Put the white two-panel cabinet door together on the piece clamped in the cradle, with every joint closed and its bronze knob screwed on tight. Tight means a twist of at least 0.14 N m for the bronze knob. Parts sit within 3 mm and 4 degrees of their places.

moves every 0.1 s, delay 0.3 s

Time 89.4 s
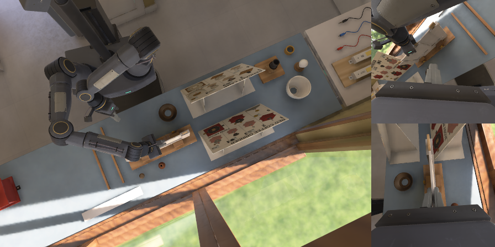C582 R468838273550583523541500409008e364773280 L417800297535586462416547527000e459722356

R499500501500500500535
hold
hold
R500499501
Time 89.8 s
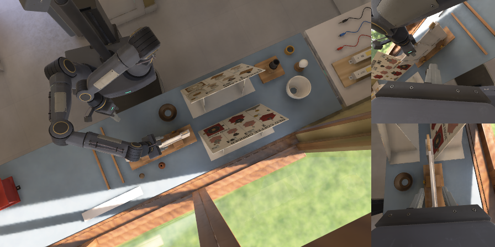C582 R468838273550583523541500409045e364774280 L417800297535586462416547527000e459722356

hold
hold
hold
R497496500 L498501501499499501500
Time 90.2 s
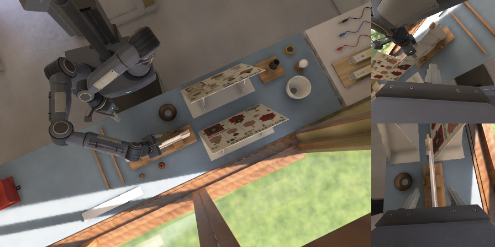C582 R468838273550583523541500409072e364774280 L417800297535586462416547527000e459722356

R491488498 L493505500497496504500
R485478495 L488509498495492508500
R480469492 L484512497493488512500
R474467489499500500500 L481515497492486514500
R466473484498502501500 L479517497491485516500
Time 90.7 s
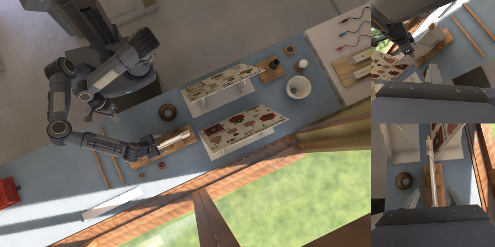C582 R465833271550583523541500409072e361771280 L415802296532586461411542519000e458722355

R457483478497503501500 L477518496491484517500
R453492475496504502500 L477518496492483518500
R450496472495505502500e462492505 L477519496493482519500
R449497472494505502500e462494506 L477519496493482520500
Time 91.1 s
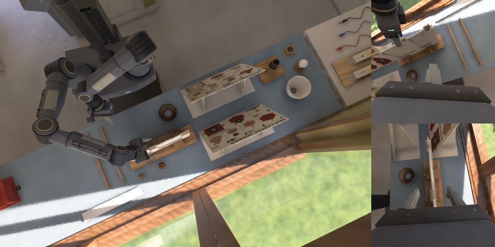C582 R451822264550584519539498408072e349763281 L406809294522587456403522494000e455722351

R450498472494505502500 L477518497494483519500
R450498472494505502500 L478517497495484519500
R451498473495505502500 L480516497496485518500
R454497475495505502500 L482515497497486517500
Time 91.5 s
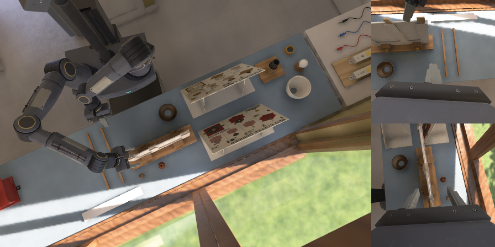C582 R429821251549587508532491406072e333760284 L396818292510587451406493467000e450724347

R461498478496504501500 L485512498498488514500
R470498484497503501500 L488509499498491511500
R482498490498502501500 L493506499499494508500
R492499496
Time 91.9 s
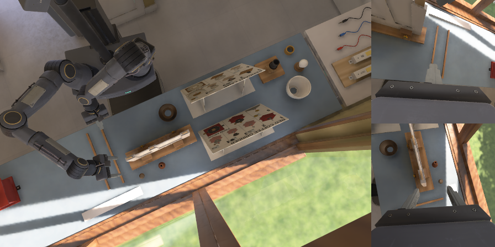C582 R410820240548588499525485404072e321757289 L388825290500586448419469450000e445725343

L500500501
hold
hold
R501499502
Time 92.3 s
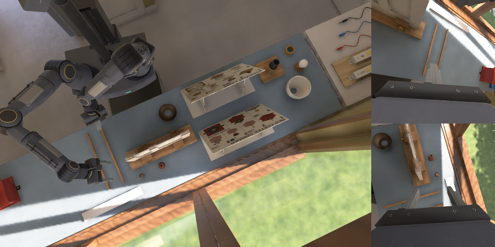C582 R405820236547588496524483404072e318757290 L386826289497585447424463446000e443726342

hold
R502499502 L502499502
R503499502
L502499501
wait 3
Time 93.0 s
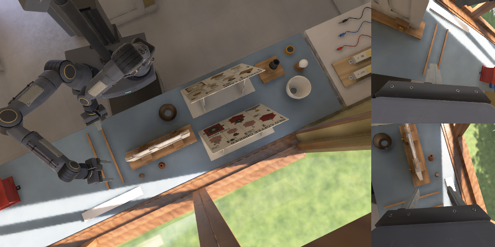C582 R405820237547588496524483404072e319757290 L386826289497585447424463446000e444726343

B503502500
B512509499
B525518498
B536526497
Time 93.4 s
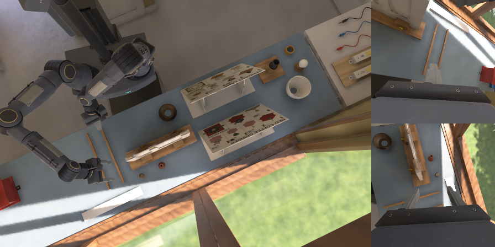C582 R405820237547588496524483404072e319757289 L386826289497585447424464446000e444726342

R504501499 B542531497
B544532497
B540529497
L498499503 B532523498
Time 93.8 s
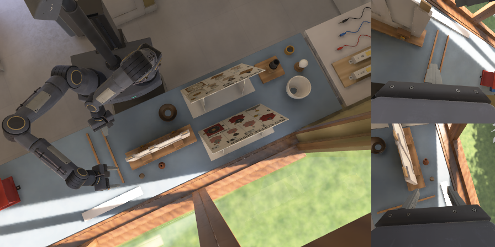C582 R418820225547588496523483404072e332757279 L399826278496585447424464447000e457726331

B520514498
hold
hold
L498499502499499500500
